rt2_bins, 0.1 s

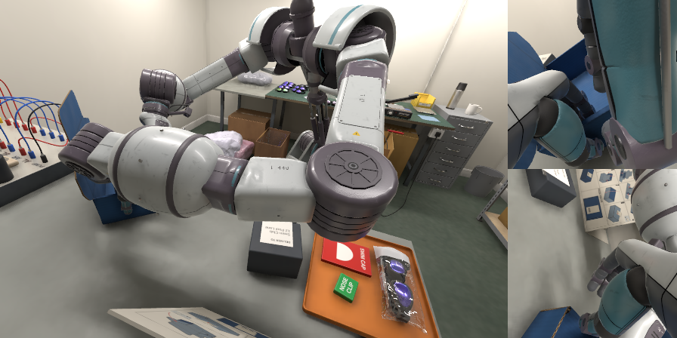R 626 117 127, 41 2 -91, -3 100 1, 40, tips 21 27 153, 29 88 155, 6 88 155. L 692 87 48, 1 -1 -100, 5 100 -1, 21, tips 21 -38 153, 30 -79 154, 6 -79 154. Base. Camera 668 677 491, -46 -72 -51, -87 49 9

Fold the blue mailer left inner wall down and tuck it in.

0 128 128 128 128 128 128 169 128 128 128 128 128 128 128 128 128 128 128 128 128 128 128 246 128 123 126 128 131 127 128 130 127 128 128 128
